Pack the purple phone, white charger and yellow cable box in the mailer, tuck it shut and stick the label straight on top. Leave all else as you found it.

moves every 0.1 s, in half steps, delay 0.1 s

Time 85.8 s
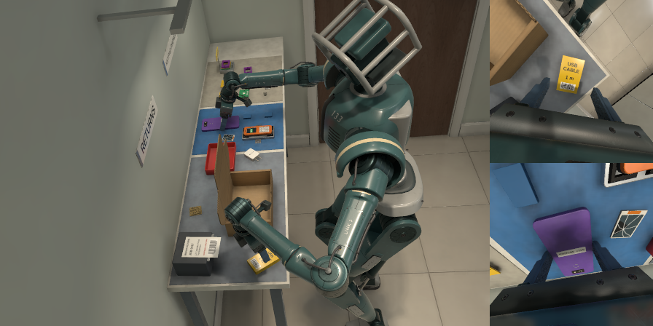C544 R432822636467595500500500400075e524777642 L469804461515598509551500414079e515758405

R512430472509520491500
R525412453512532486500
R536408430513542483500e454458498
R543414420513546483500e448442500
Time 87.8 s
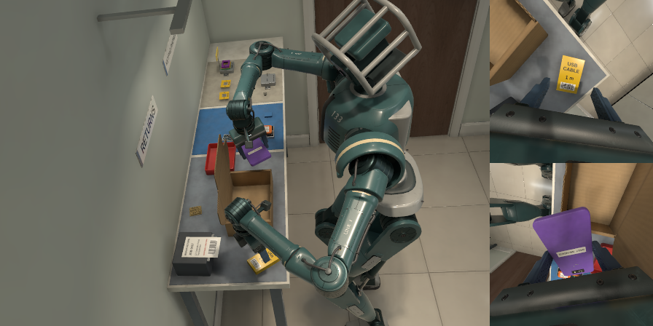C544 R469786542513598515406517471075e480731603 L469804461515598509551500414079e515758405

R468550387522536521500
R465548400526536526500
R472542427524528522500
R480534455516522516500
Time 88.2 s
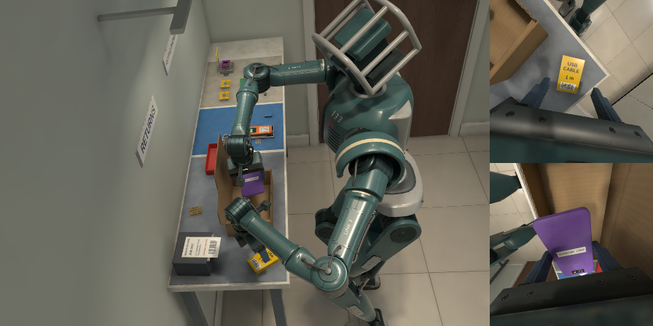C544 R464795522506596527400507495075e478733580 L469804461515598509551500414079e515758405

R490520480507512510500
R497508492
hold
hold
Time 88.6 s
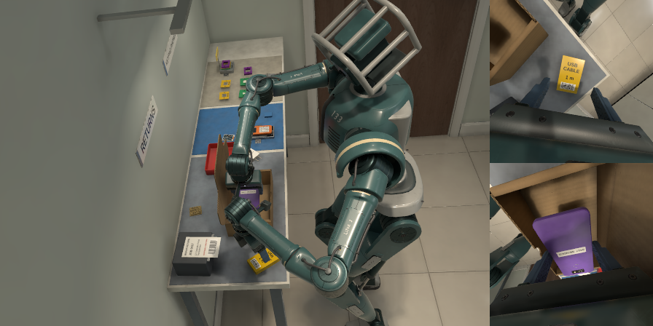C544 R461800516501594534400499505075e479735569 L469804461515598509551500414079e515758405

R498516501
R498536501
R500554500
R500564500
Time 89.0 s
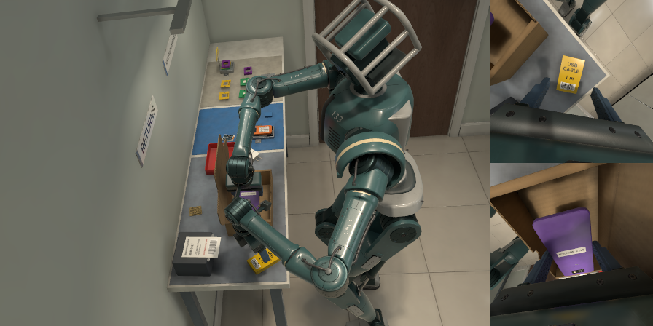C544 R461804516501594534400499505075e480737569 L469804461515598509551500414079e515758405

R500564500
R502556499
R502544499
R500532500
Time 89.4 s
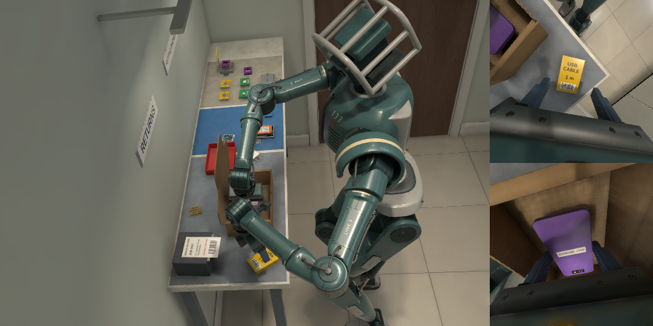C544 R461817516501594534400499505075e480744567 L469804461515598509551500414079e515758405

R497518500
hold
hold
hold
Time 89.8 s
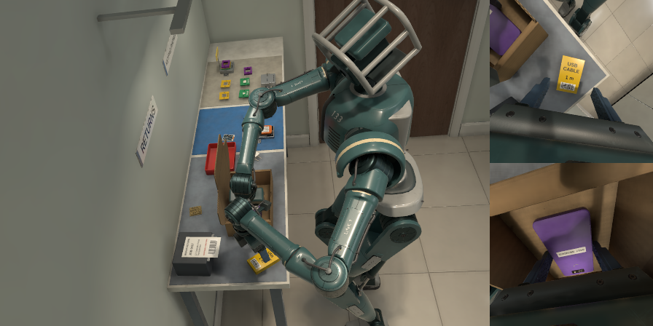C544 R461821516501594534400499505075e481746566 L469804461515598509551500414079e515758405

R503502500500500500514
hold
hold
R500502500
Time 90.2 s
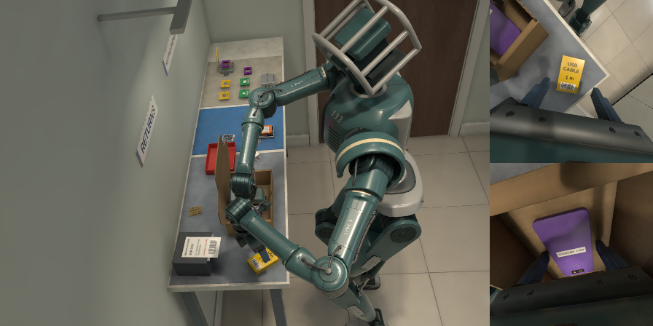C544 R461821516501594534400499505089e481746567 L469804461515598509551500414079e515758405

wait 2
R500492500
R500474500
R500456503500498500500
R500444510498494501500
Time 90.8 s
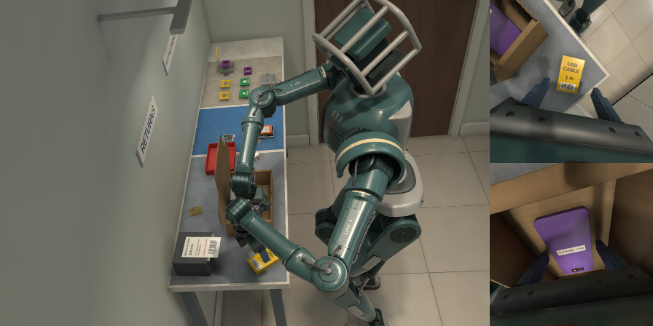C544 R461819516501594534400499505089e481745567 L469804461515598509551500414079e515758405

R501436529496488505500
R502434555493478510500
R504438581493468510500
R511444598491464504500
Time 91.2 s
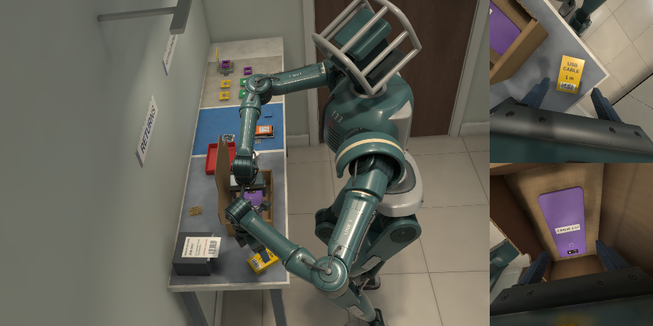C544 R461805524492595530400494493089e478733583 L469804461515598509551500414079e515758405

R515454607489466495500
R518468615486468488500
R514480618487468482500
R506490621486470481500
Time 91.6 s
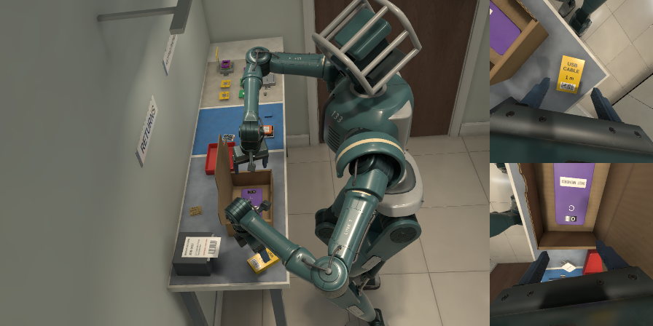C544 R464797544489597521404495472089e481729606 L469804461515598509551500414079e515758405

R499502622487468482500
R493512621488464487500
R488520610489462491500e572514594
R486528594492464496500e562514569
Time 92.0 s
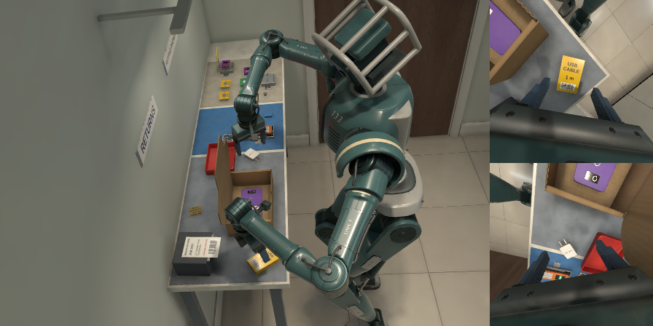C544 R465796569497600509414502450089e495731633 L469804461515598509551500414079e515758405

R489534567494470499500e544514545
R494536539497480500500e524516522
R496526518498490501500e509512509
R499514506500496500500e502504499
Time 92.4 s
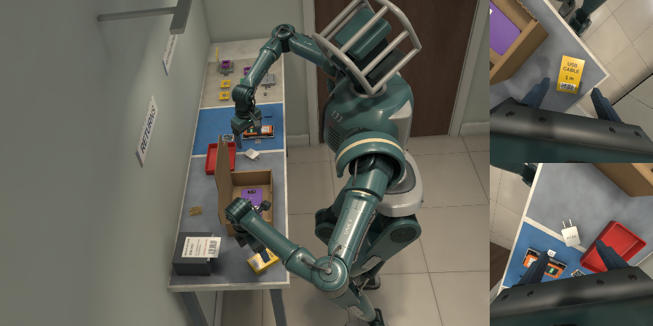C544 R463803584498600503426501433089e505734643 L469804461515598509551500414079e515757405

hold
R499500498
hold
hold
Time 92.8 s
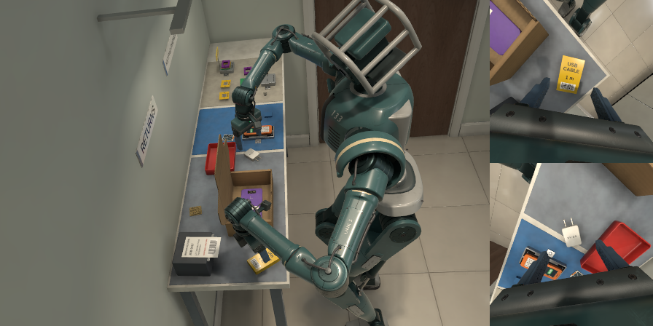C544 R462805584498600503427501431089e505734643 L469804461515598509551500414079e515757405

R500522497500500500475
R500544497
R502562496500498500500
R502566496
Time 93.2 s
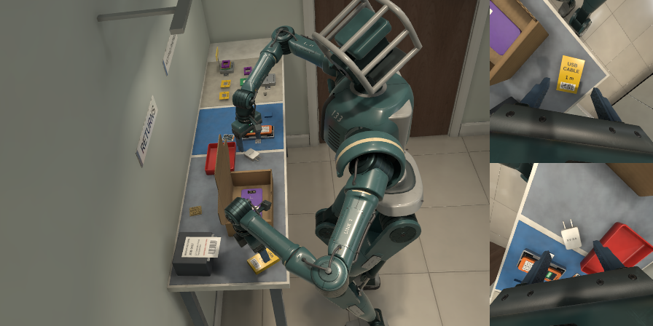C544 R462810584498600503428501431071e504738642 L469804461515598509551500414079e515757405

R502560499
R500546500
R500526500
hold
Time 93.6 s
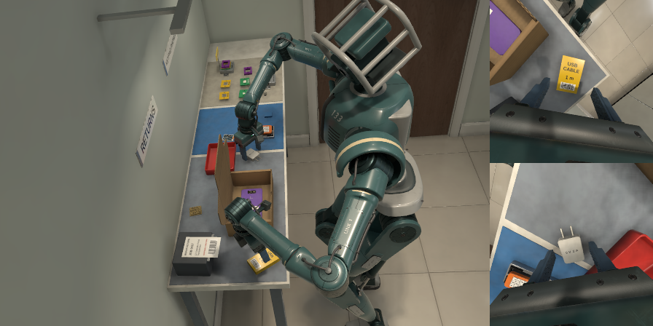C544 R463821584498600503428501430064e503742641 L469804461515598509551500414079e515757405

hold
hold
R500500500500500500460
R500500500500500500460
R500500500500500500460
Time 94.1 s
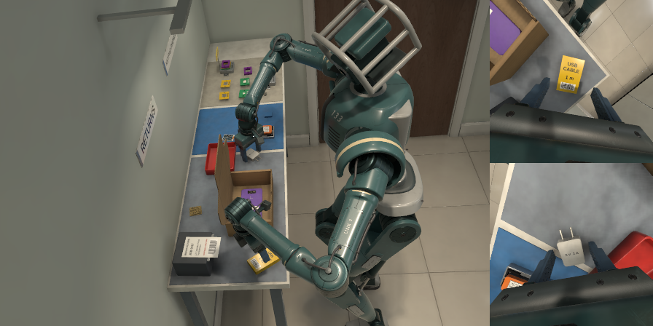C544 R463822584498600503428501430062e503742641 L469804461515598509551500414079e515757405

R500500500500500500460
R500500500500500500460
R500500500500500500490
R500500500500500500490
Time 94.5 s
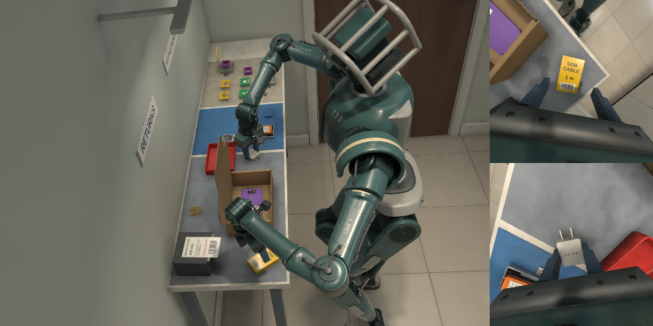C544 R463822584498600503428501430039e503742641 L469804461515598509551500414079e515757405

R500500500500500500490
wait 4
R502482496500498500500
R505462489500494500500
R508444470497488500500
R513434449496482501500
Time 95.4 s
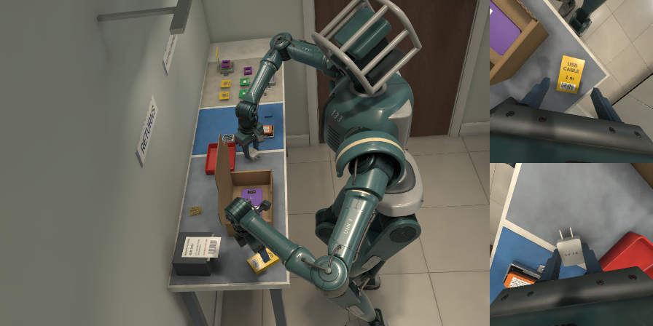C544 R463817582498600503430500428039e503740641 L469804461515598509551500414079e515757405

R515428425496476501500e470468472
R515430411496474501500e460466455
R509438400497474502500
R504450396498474501500
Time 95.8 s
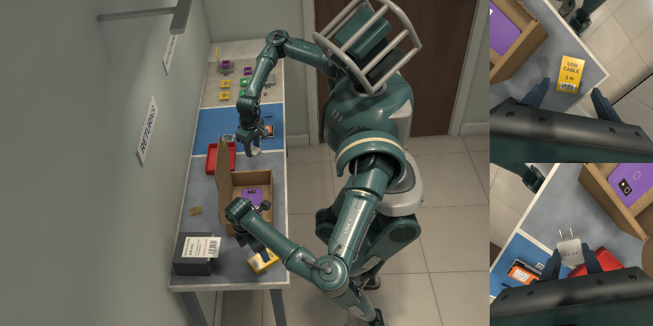C544 R466804568497600500441498419039e498734636 L469804461515598509551500414079e515757405

R496466387500474503500
R489484385501474502500
R487500396503474500500
R487508411504474499500
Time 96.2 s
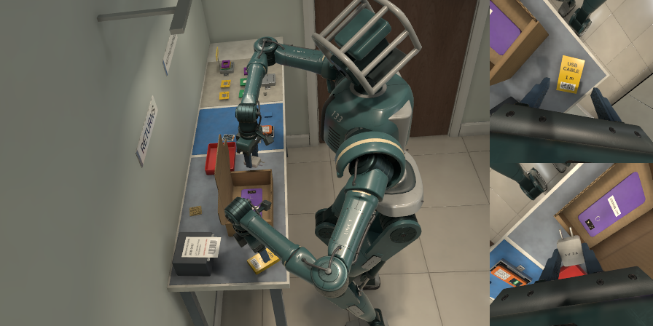C544 R465797546496600499457497410039e486732619 L469804461515598509551500414079e515758405

R490516438504480499500
R493520463502486499500
R497516485
R499508496500498500500
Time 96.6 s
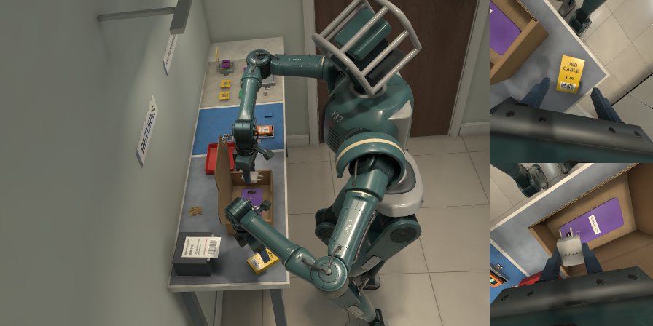C544 R463800531497600501472501404039e480734603 L469804461515598509551500414079e515758405

hold
hold
R500512503 L502520503
R501528504 L506542505
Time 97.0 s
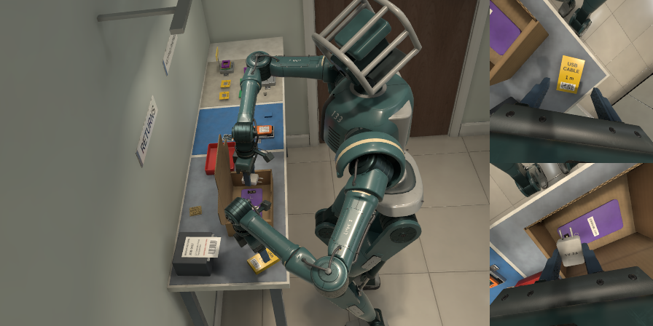C544 R463801531497600502472501404039e480734603 L469804461515598509551500414079e515758405

R502548503 L509558509
R502556503 L507562507502498499500
R501556502500498500500 L505556504
R498546501e499514491 L501544502501500502500
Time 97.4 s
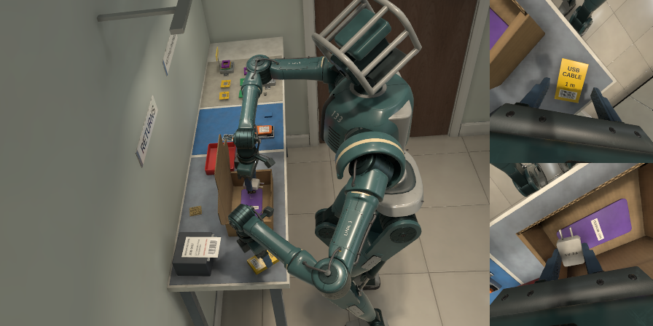C544 R463809532497600502472501404039e480739603 L471815462516598510552500414079e517761405

R500536500e499510491 L501526502
R500528500e500512497
R503518500 L500500500
hold
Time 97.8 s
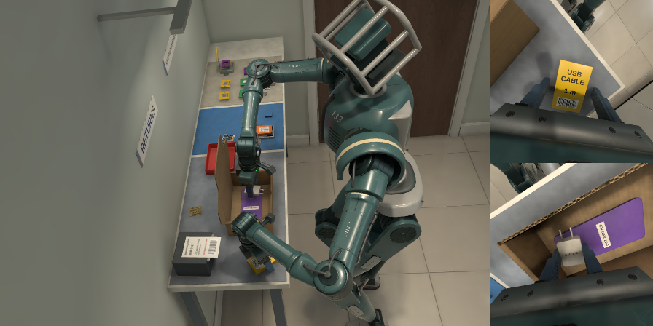C544 R463817532497600502473501404039e480742602 L471821463515598510552501414079e517763405

hold
hold
R497498500500500500514 L500500500500500500497
hold
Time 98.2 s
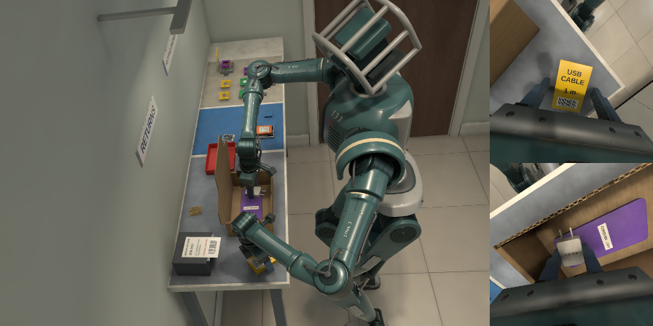C544 R463818532497600502473501404040e480742602 L471821463515598510552501414079e517763405

R500500500 L500500500500500500497
hold
L500500500500500500497
R500500500
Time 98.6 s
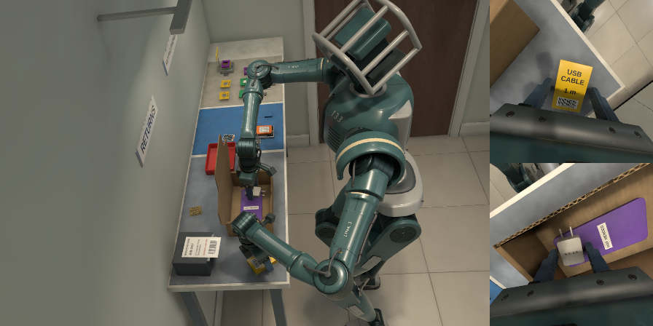C544 R463818532497600502473501404053e480742602 L471821463515598510552501414070e517763405

L500500500500500500497
hold
L500500500500500500497
hold
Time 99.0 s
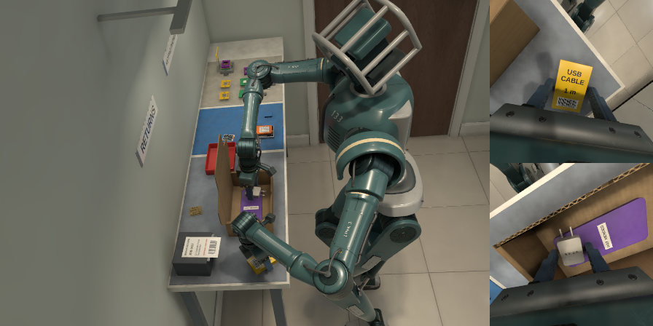C544 R463818532497600502473501404053e480742602 L471821463515598510552501414064e517763405

L500500500500500500497
hold
L500500500500500500497
hold
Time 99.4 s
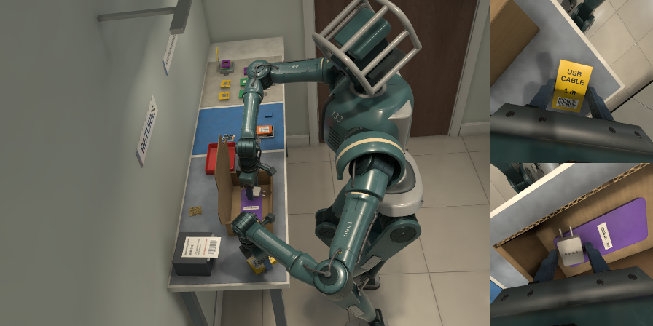C544 R463818532497600502473501404053e480742602 L471821462515598510552501414058e517763405

L500500500500500500497
hold
L500500500500500500497
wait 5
R500482500
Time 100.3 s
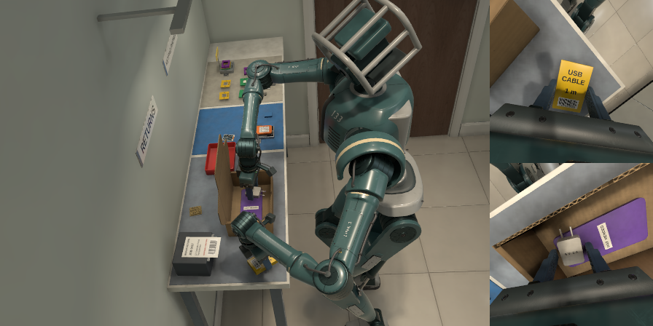C544 R463818532497600502473501404053e480742602 L471821462515598510552501414054e517763405

R500460500502502499500
R507438503504508495500
R516426508509518489500
R529424516514528482500
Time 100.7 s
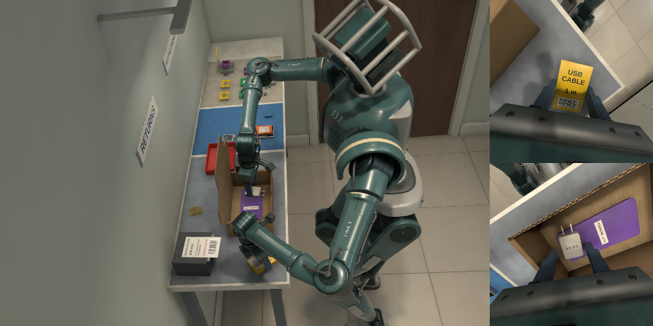C544 R464811532498600503471502404053e480739602 L471821462515598510552501414054e517763405

R541428522520538476500
R551436527523546471500
R553442529525548467500 L500496500
R554444530525548467500 L498480501500498500500
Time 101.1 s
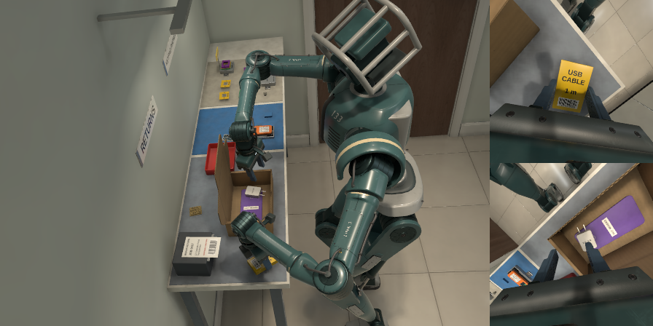C544 R471796536516598514449520416053e480732602 L471821462515598510552501414054e517763405

R552448532524548468500 L498460504502494499500
R551450533524550468500 L498432514503484498500
R548450532523550466500 L496412525506474495500
R545450532523550466500 L493410542508466497500
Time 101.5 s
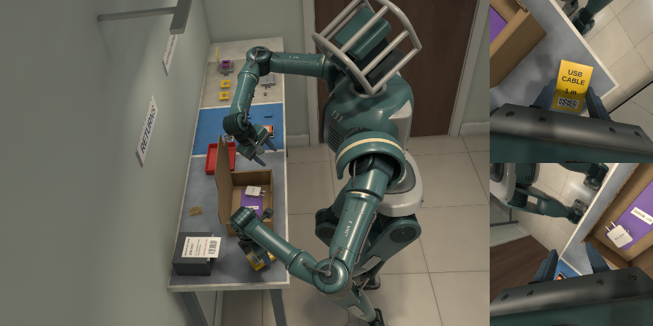C544 R484784543547586519430549448053e481729605 L470810464515598513558502419054e516760405

R539452531523548466500e511490532 L490424559509460499500
R534456530523548466500 L488442580507458503500
R528456529522548465500 L487460598504456509500
R524456527522548465500 L488480617503452510500
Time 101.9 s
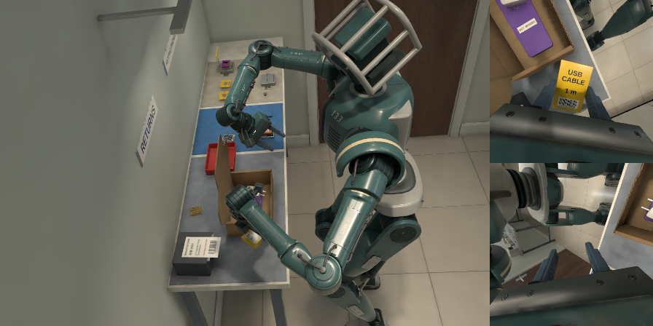C544 R491775549569572512431569478053e483727611 L469797475512597521576505435054e511760408

R519458526522548465500 L490496623503450508500
R512460523522548465500 L485506609496454498500
R505462521522548465500 L480514588493462490500
R494464516520548463500e525498541 L480522558492472489500
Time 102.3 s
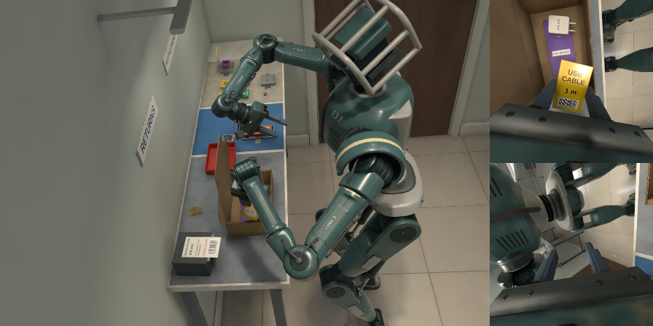C544 R495766554585552493449585512053e488728621 L467795499500597522593508464054e497765422

R487468512520548463500e524496537 L488526531493484490500
R479472508522546465500 L494518512497492495500
R474476504519542469500 L498506504499498498500
R476482500516534474500
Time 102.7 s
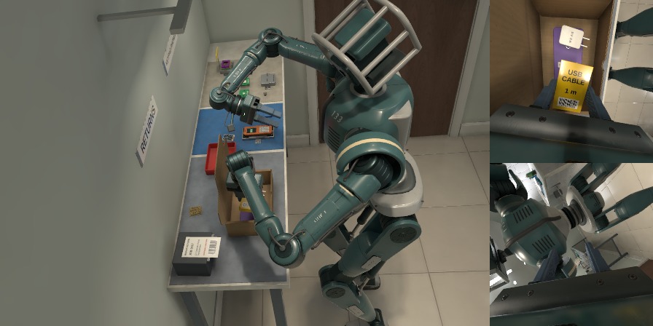C544 R492758557589529466486590540053e494728631 L464799508504598518597500478054e491768433

R482488498510522480500
R487494499506514488500
R491496501504510492500
R496498501
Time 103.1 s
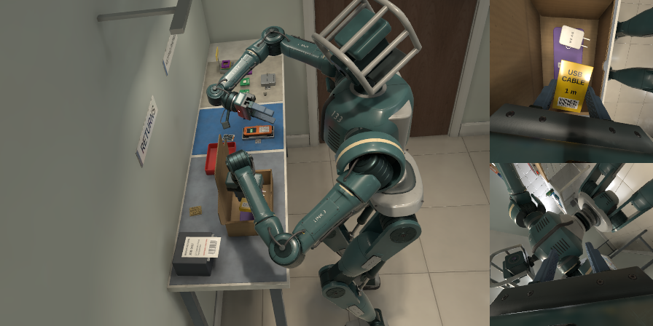C544 R488756557586522454503588547053e495728632 L464799508505598518597500477054e491768433

hold
hold
hold
R487496499504508495497 L499514498
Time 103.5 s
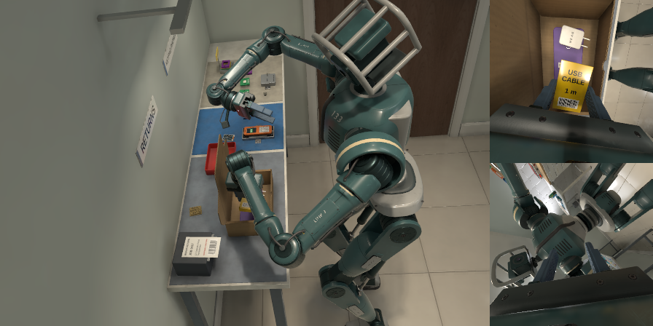C544 R488756557585520452506588548053e495729633 L464799508504598518597500477054e491768433

R472492498509516489500 L499532498
R456490497513524481497 L499550498
R453490497514524478500 L498558501
R463494497510520483497 L500556500
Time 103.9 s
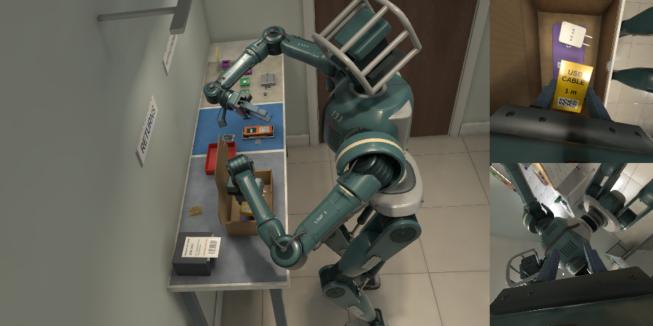C544 R483755557582517445517584551047e495729633 L464805507505598518597499477054e492770432

R479496498506512488500 L500548500
R490498500504506495497 L499538498
L500530500
R500498500500500500497 L500516500
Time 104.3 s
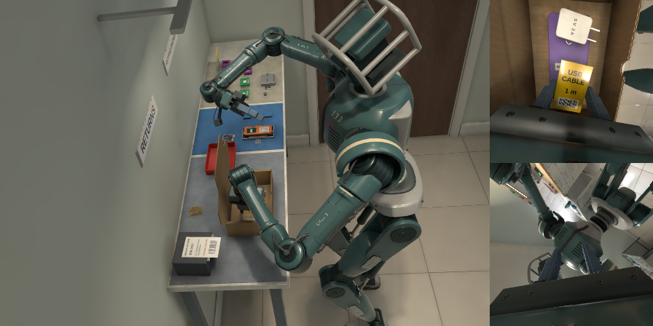C544 R477754557577513437530579553041e495729633 L463815508505598518597500477054e495773432

L500506500
R500500500
hold
R499500498500502500500 L500500500500500500514
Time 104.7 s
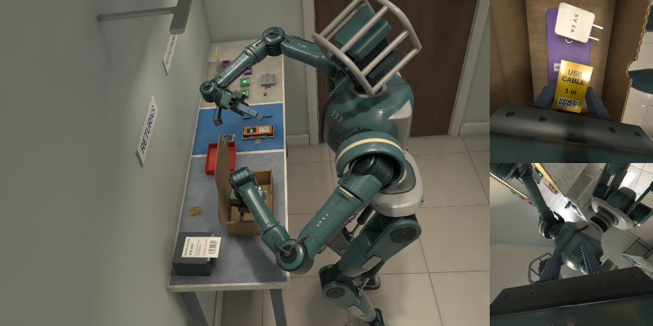C544 R477754557577513437531579553038e495729633 L463817508504598518597500477054e495774432

R492498499504506495500
R479496498507514490500e500494500
R463494497513524481500e506492505
R452492495517534473500e510492510 L500496500
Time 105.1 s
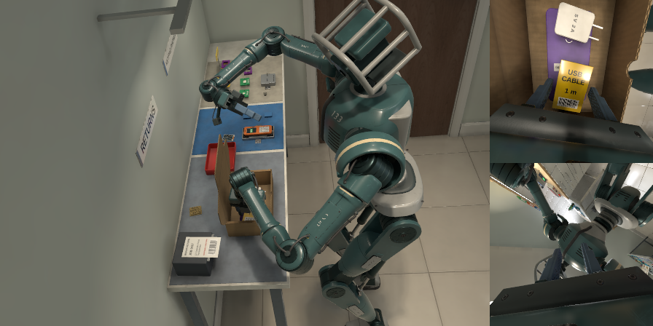C544 R474753556573511433538575554038e495729633 L463817508504598518597500477068e495774432

R445492495521540468500 L500480500
R442494495523542466500 L500462500
R444496494525544467500 L502442506501494502500
R445496492525546467500 L504424516504486502500
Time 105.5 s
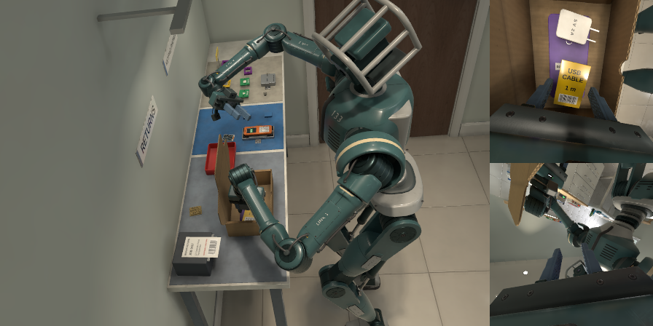C544 R461752555550509414572551547038e498727636 L463810508504598518598500479068e494772432

R448498493525546467500 L512412538506472505500
R451502493527546469500 L519404558511458509500
R455504493527546469500e523464515 L527396565515448511500e462462530
R461504491527544469500 L530392559518448512500e460442524
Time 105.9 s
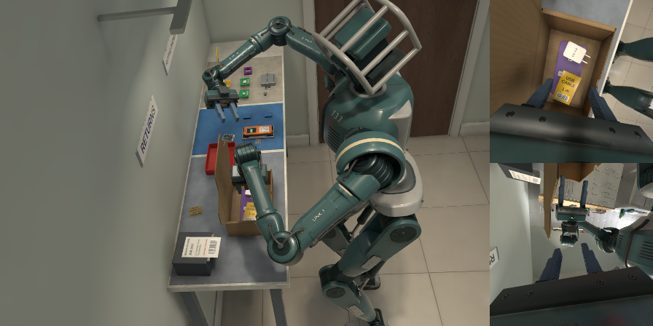C544 R451752554522518404593525526038e503721640 L467790518492597525600506506068e488766437

R467506489527542469500 L536388543521454509500e466434514
R475508489525540473500e521474512 L539384524525466507500e477442506
R482510486519532479500e515484507 L539382499528480505500
R488508484514522485500 L534384478530492503500
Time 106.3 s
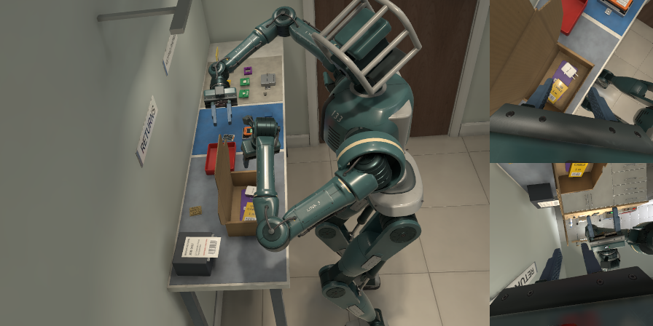C544 R445753552501530405600505503038e506715641 L474769523480592535595509531068e483756439

R493506487509512491500 L529392457536500502500
L521404443537508500500
L507432438537512500500
L492460437536514499500
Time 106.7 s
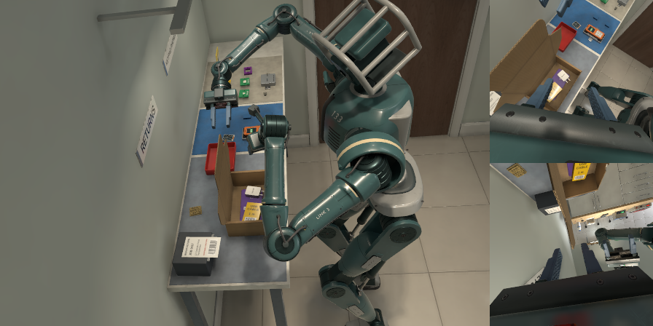C544 R444754550496535406600499495038e507713641 L479748514480580556595502531068e488752428

L474490433538516498500
L459512426535516497500
L441532424524516500500e578554464
L425546423512518499500e543540489
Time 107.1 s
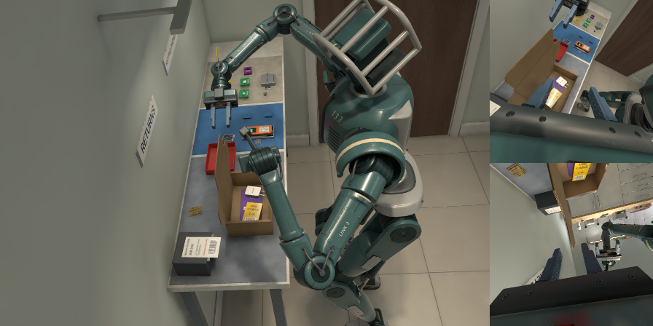C544 R444754550496535406600500495038e507713641 L473746500488563577598494520068e506762412

L415558426493520500500e501518509
L410560427477522502500
L409560432464522504500
L410558439455522505500e439460529
